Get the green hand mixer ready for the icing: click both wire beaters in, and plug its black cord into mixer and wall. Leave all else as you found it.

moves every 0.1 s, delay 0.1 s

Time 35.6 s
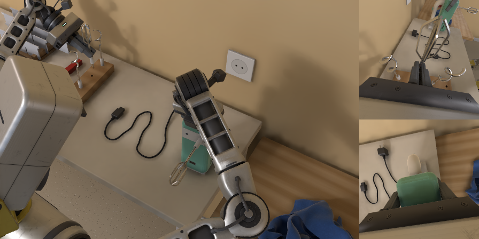C547 R517709436517594531588500452076e531684357 L439707510574557464450511414004e370704469

L527464486519512499500
L528469481520512498500
L527475476520511497500
L525481471520510497500
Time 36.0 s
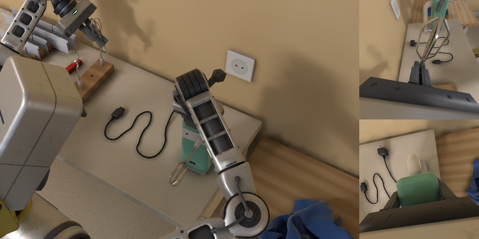C547 R517709436517594531588500452076e531684357 L451694501570565470437536431004e376697470

L524487468520509497500
L522494463519509497500
L520500458518508496500
L518506453517506495500e496517499
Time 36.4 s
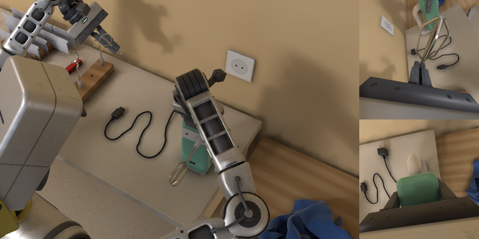C547 R517709436517594531588500452076e531684357 L461690485570569481432557454004e375701470

L518511449517505495500e496519498
L517513447517505495500e498516498
L517513446517506495500
L517513446517506495500
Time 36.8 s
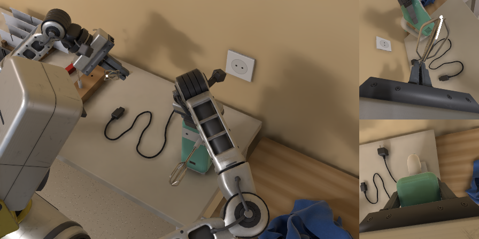C547 R517709436517594531588500452076e531684357 L468695462574567494434571476004e375708469

L517514445517506495500
L517514446517505495500
L517513446517505495500
L517512446517505495500
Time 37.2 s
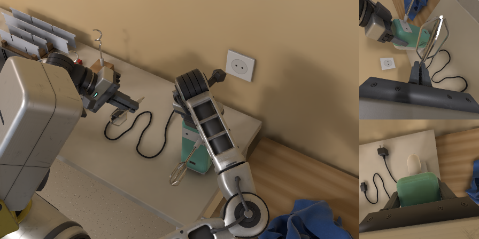C547 R517709436517594531588500452076e531684357 L476701438579561505439579502004e383709468

L516512447517505495500
L514511453515505495500
L512509461513504496500
L509506473509503497500
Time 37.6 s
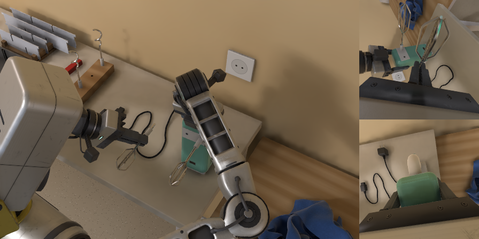C547 R517709436517594531588500452076e531684357 L482706417584553513446580524004e400708464

L505504484505501499500e518501492
L502502493502501500500
hold
L500501501500500500500
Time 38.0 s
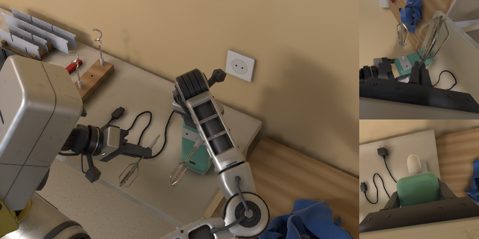C547 R517709436517594531588500452076e531684357 L483707412585551514447580529004e404708462

hold
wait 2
L502499500
L506499499
L511500497
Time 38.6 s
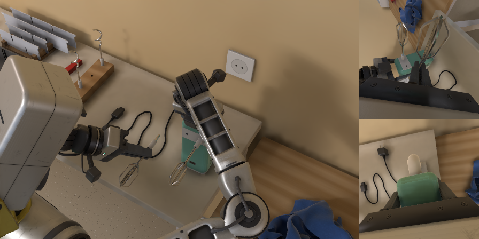C547 R517709436517594531588500452076e531684357 L484707412585551514447580529004e405708462

L515500495
L519499494
L521498494500499500500
L521498496
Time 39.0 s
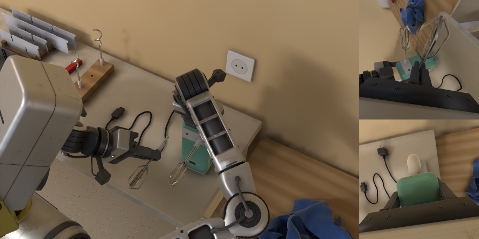C547 R517709436517594531588500452076e531684357 L491707410585551515447580529004e412707458

L518499498
L514500502
L510500505
L507500508
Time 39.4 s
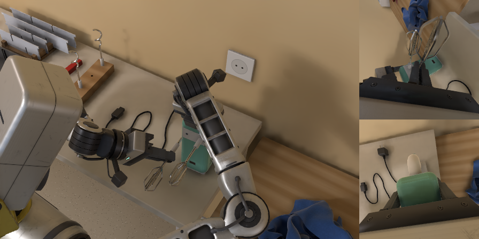C547 R517709436517594531588500452076e531684357 L498707410585551515447580529004e415706457

L506500510
L505500510
L505500510
L505500510
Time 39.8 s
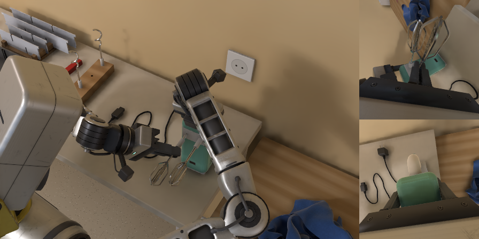C547 R517709436517594531588500452076e531684357 L501707413585551515447580529004e413706458

L505500511
L506501513
L507501513
L508501516
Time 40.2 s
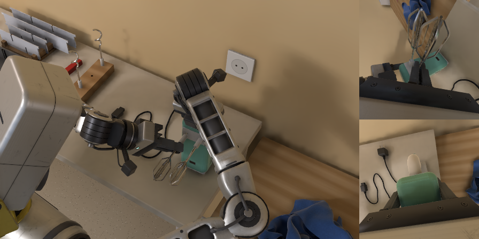C547 R517709437517594531587500451076e531684357 L502706416585551514447580529004e412706459

L508500517
L509501519
L508501517
L508501517
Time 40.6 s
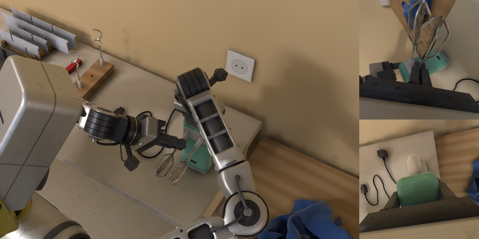C547 R518709437518593531587500450076e531684357 L504706419585551512447580530004e411706459

L507500517
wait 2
L506500515
L506500513
L504500510
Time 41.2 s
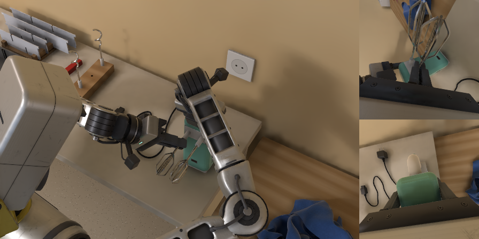C547 R518709437518593531587500450076e531684357 L504706419585552512447580530004e411706459

L502500507
L500500504
L499500501
L499500500
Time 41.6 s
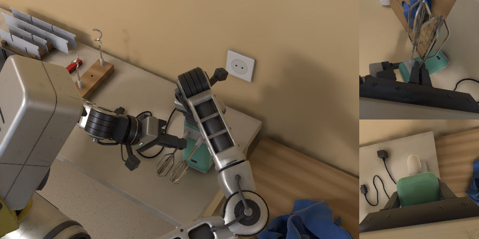C547 R518709437517593531587500451076e531684357 L504707418585551513447580529004e411706459

R497500497499499501534 L499500500500498500529
hold
hold
R500500500500500500500
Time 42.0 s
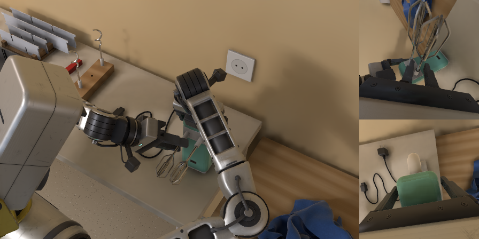C547 R517709436517594531588500452110e531684357 L504707418585551515447580528033e412706459

L499500499
R500497498 L496498499
R499492497 L493496499
R497483495 L487492498
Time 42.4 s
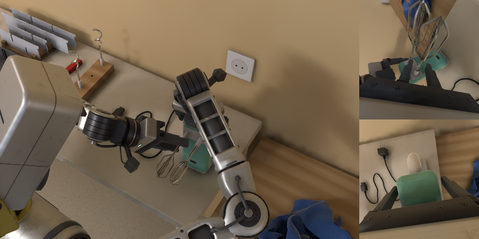C547 R517708436517594531588500452110e531683357 L503706418585551515447580528033e411706459

R495477492 L481488497e494497504
R496472490501497501500 L475487499498501502500e490495506
R497471489503494503491 L472488503494501505511e486495508
R501474488506489506500 L470489512487502510500e480497510
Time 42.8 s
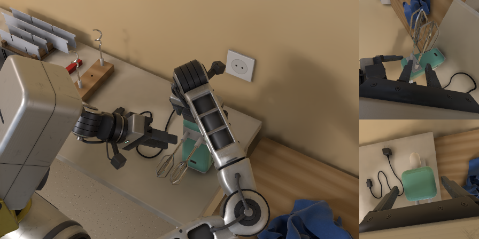C547 R515697432515593532589502455110e531679354 L493701418584553513445579526033e407704462

R504479487510483508500 L468492519481503515500
R507484486513477511500 L467495525476502518500
R509487486514473512500 L468495526474501519500
R510491487516472512500 L471495525474498518500
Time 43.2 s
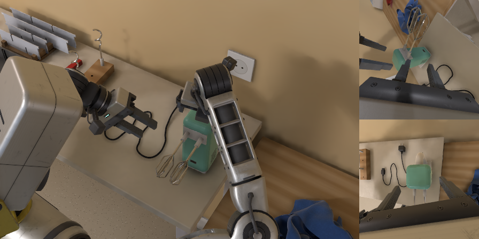C547 R517688426490587548597520484101e536685342 L479698426569572492429570505044e396703466

R510496489517472511500 L474495522476493517500
R510503492517473509500 L480495518480488515500
R510510495517473507500 L485496515483483512500
R510518498518473505500 L489497512486478510500
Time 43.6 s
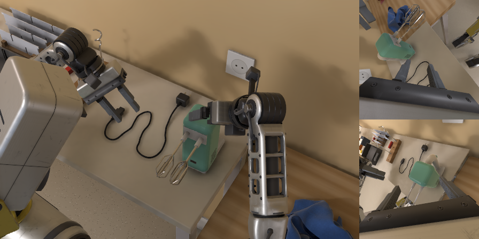C547 R521687422455569557589533531101e537696335 L469695435554580473416548474044e391702468

R511526501520474503500 L493498509488473509500
R511534504521475501500 L497499506491469509500e494485502
R511540507521476500500 L500499505494467508500e495477502
R509540508519478499500 L500499504495466508500
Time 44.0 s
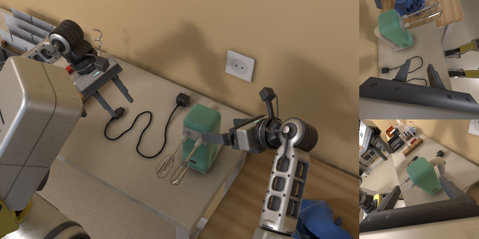C547 R526700423431550552568520571101e536708338 L466694439552584483431529434044e388696469

R508536507517482498500 L499500503495465508500e501475499
R506526505512488498500 L499500502495465508500e501472498
R503515503507493499500 L498501504496465507500e500472497
R501507502503496499500 L496506507496466504500e496477497
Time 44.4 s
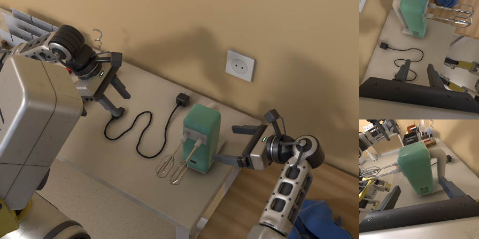C547 R529713425420540544549502587101e534713345 L466694441545589503471518406044e388684468

L495512511497467501500e494488499
L492518515498468497500
L491523519500468494500
L489530523502469490500
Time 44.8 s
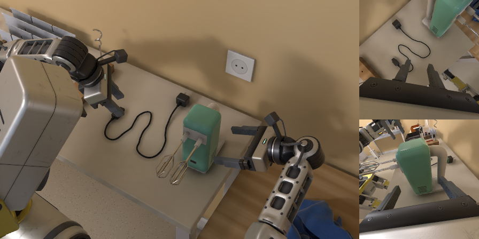C547 R530714426419540543547500588101e533713346 L463701446540589521520514403044e384683468

L487536527503470487500
L485542532505471484500
L484544534507472482500
L484541532507475483500
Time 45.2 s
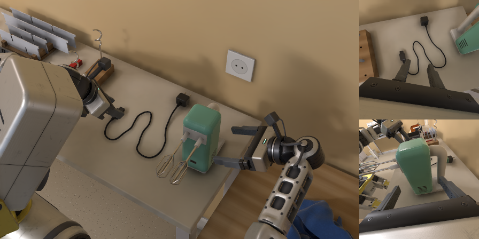C547 R530714426419540543547500588101e533713346 L457718459543578545563510423044e372695470

L485535527507478486500
L490525519505484490500
L494515512503491494500
L497506506502496497500
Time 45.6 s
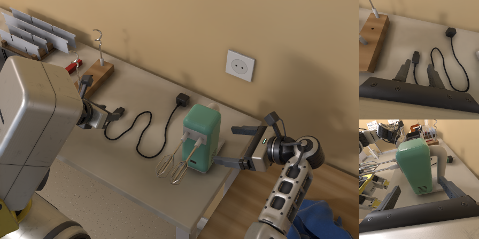C547 R530714426419540543547500588101e533713346 L452731469541566563583501445044e366704469

L499501502
hold
hold
R498501501 L501501501
R496502502 L502503503
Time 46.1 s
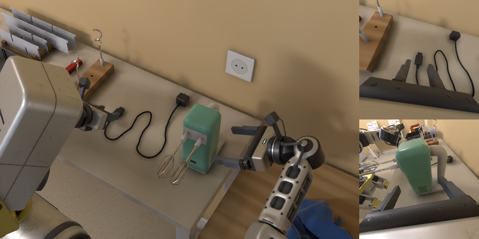C547 R529714426419540543547500588101e533713346 L451732470541564565584500447044e366704469

R493503504 L503506506500499500500
R490505505 L503508508
R487507507 L505510510
R485508508 L505511511
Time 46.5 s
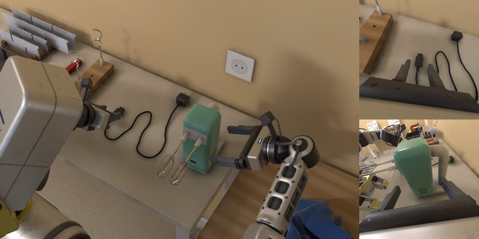C547 R526716428419540543547500588101e533715345 L453735473540564565585500447044e366706469

R484508509 L505511510500499500500
R484508509 L504509509
R486507507 L503506507
R488506506 L502504504499500500460
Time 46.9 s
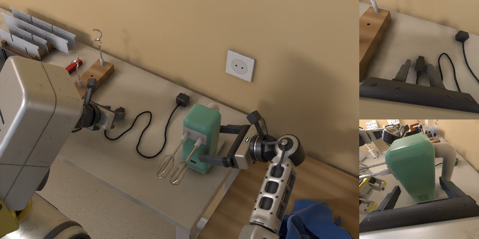C547 R519720431419540543547500588101e532718346 L455739477540564566585500448044e366708468

R492503504501500500500 L501502501499500500460
R495502503501500500460 L500500500500500500460
R498501501500500500460 L500500500500500500490
R500501500500500500460 L500500500500500500490
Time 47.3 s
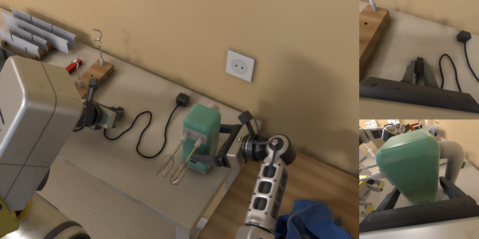C547 R516721433419540544547499588081e531719346 L455740478540564565585500448023e366708468

R500500499500500500490 L500500500500500500490
R500500499500500500490
R500500500500500500490 L500498500
L500496500
R500498501498501501500 L500492500
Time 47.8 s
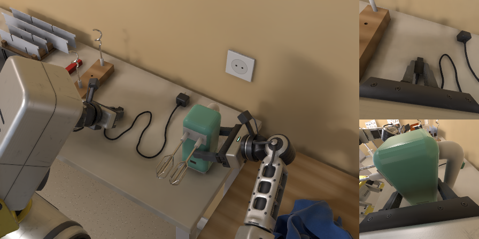C547 R516721433419540544548499588079e531719346 L455740478540565565585500448023e366707468

R500496502496502502500 L500488500501500501500e501491502
R500492505492504505500 L501485499503501503500
R500488508488506507500 L504485496505504505500
R501485510485508509500 L508485493509507510500
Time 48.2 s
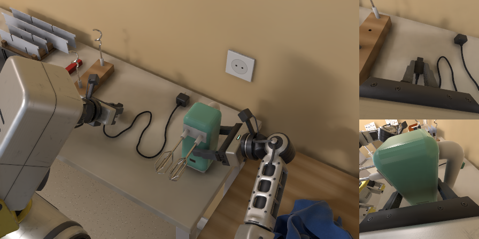C547 R516719435420540544551508586079e531717348 L456734478539564567585504447023e368704469

R502484512483509511500 L511485491514510516500
R504485513482510513500 L515485488518513521500
R506484513482510515500 L517486486520515523500
R508487513483510515500 L517486485521516523500e535457495
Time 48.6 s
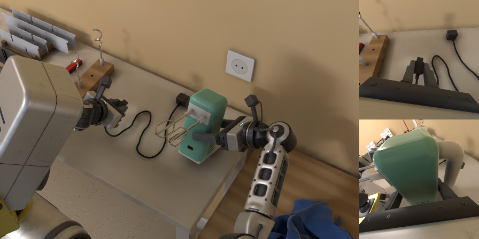C547 R517714441419537546558537572079e531713354 L461728473535557574569538438023e382697469

R509489512484510515500 L517486485522516524500e537442489
R511492511484510516500 L518484485522515524500e535443484
R512495510485509516500 L518485484521515524500e533454480
R510497508488507513500 L518485484521516524500e529465479
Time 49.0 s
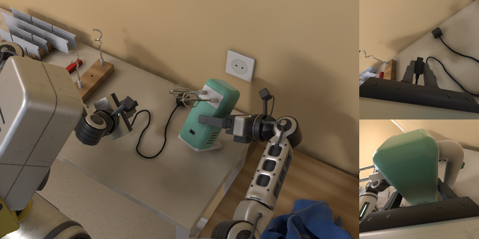C547 R522711447419530550556565551079e529710359 L469721467536543583533577446023e398674463

R508499506491506511500 L518486484521516524500
R505501503493504508500 L519486484521516524500
R503501501495502506500 L520486484521516524500
L520485483521515524500
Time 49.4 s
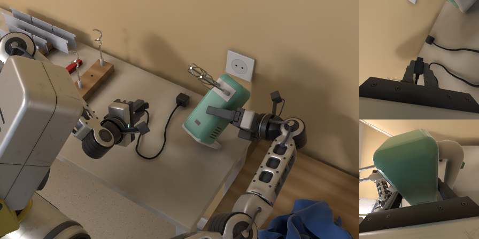C547 R526711449420525554550577539079e528709362 L477715460543529585490596472023e408663454

R499501498498500502500 L519485483521515524500
L519486482521516524500
L520487482521516524500
L520487482521516524500
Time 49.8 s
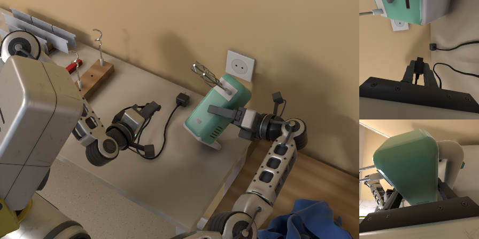C547 R526711450420525555550578538079e528709362 L486709452554519582453588510023e413654444

L520487483521516524500
L520487482522516524500
L519487482522516524500
L519488481521516524500
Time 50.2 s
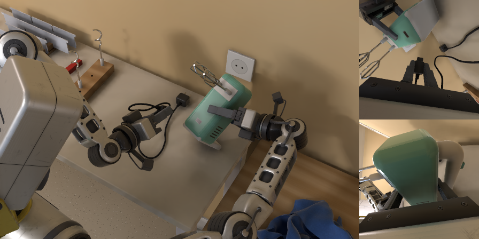C547 R526711450420525555550578538079e528709362 L495704445567515573433556549023e414646434

L519489481521516524500
L517490484519514522500
L514491486516512518500
L510493490512509513500
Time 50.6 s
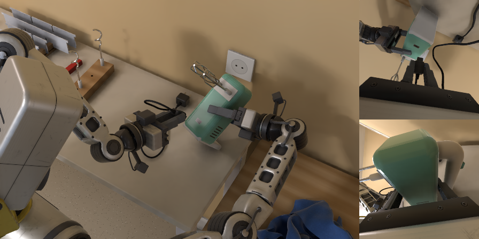C547 R526711450420525555550578538079e528709362 L503699437576520562435514575023e413639426

L506496494507505508500
L502499497503502504500
hold
hold
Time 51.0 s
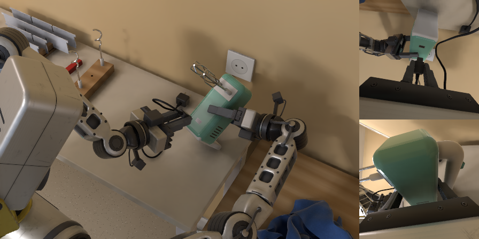C547 R526711450420525555550578538079e528709362 L505698435578522559440500580023e413638424

L500499500
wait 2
L501500500
L502502501
L503504503
L505505504501501500500
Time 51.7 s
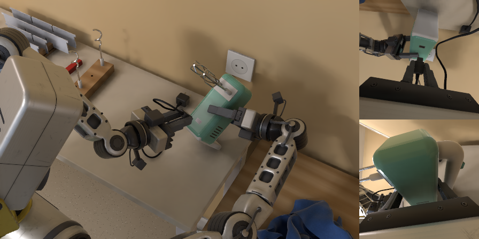C547 R526711450420525555550578538079e528709362 L506698435578522559440500580023e414639424

L506507504
L506508505
L506508505
L506508504
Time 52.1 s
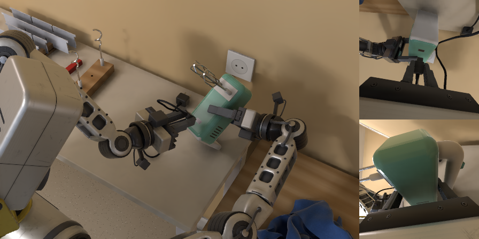C547 R526711450420525555550578538079e528709362 L509702438578522558440499580023e416642425

L506508504
L506509504e506511509
L505509504e506513512
L505508504e505512511
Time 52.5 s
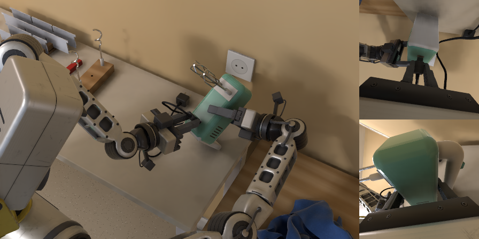C547 R526711450420525555550578538079e528709362 L512706440578522558440499580023e419646429

L505508504e506510507
L506511505e506510505
L507512505e506511506
L508514506e506514508
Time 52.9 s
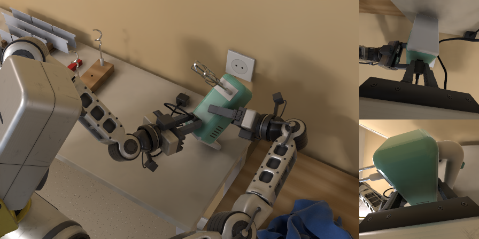C547 R526711450421524556550578537079e528709362 L513707441579519559440499580023e421649431

L508514506e505514509
L507513505e504513509
hold
hold
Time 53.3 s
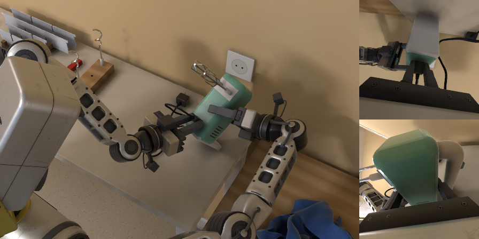C547 R526711450421524556550578537079e528709362 L513708441579519558440500580023e420652434

hold
L506511504
L505509503
L504507502
L502504501
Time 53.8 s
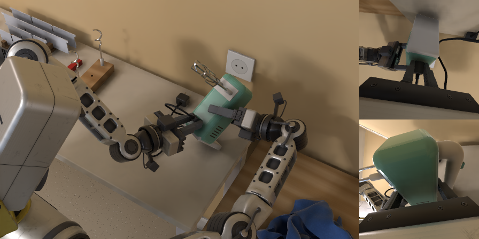C547 R526711450421524556550578537079e528709361 L513708441579519559440500580023e420651434

L501502500
L500501499
L500500499500500501521
hold
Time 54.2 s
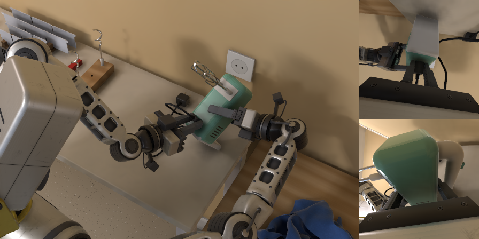C547 R526711450420524555550578537079e529709361 L513708441578521558440500580023e420651434

hold
hold
L499499499
L496498497
L492497494
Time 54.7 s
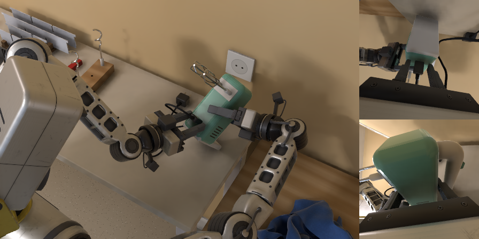C547 R526711450420525555550578538079e528709361 L513708441578521559440499580044e420650434

L486493489
L480490484
L474488480
L471487479499499499517
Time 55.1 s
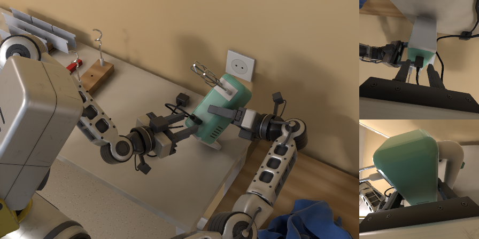C547 R526711450420525555550578538079e528709361 L506704435578521558440499580044e415645432

L471490484496498497500
L472494491493496495500
L473501503487493490500
L474508513481491486500
